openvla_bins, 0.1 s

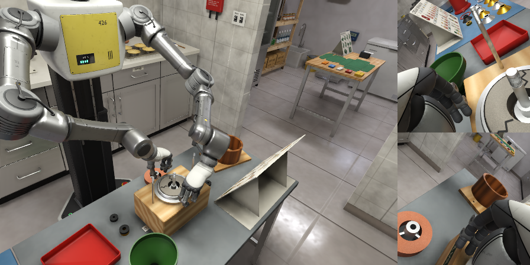R -161 159 1021, -7 84 55, 60 -40 69, 35, tips 14 25 134, 26 76 135, 6 76 135, -11 43 71. L -34 238 929, -14 81 57, 54 -42 73, 35, tips 14 -25 134, 25 -76 135, 7 -76 135, -11 -43 71. Base. Camera 865, 10 -83 -56

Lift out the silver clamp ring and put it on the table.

128 130 129 128 128 128 86 128 128 128 128 128 128 128 128 128 128 128 128 128 130 129 128 128 128 86 128 128 128 128 128 128 128 128 128 128 128 128 128 128 128
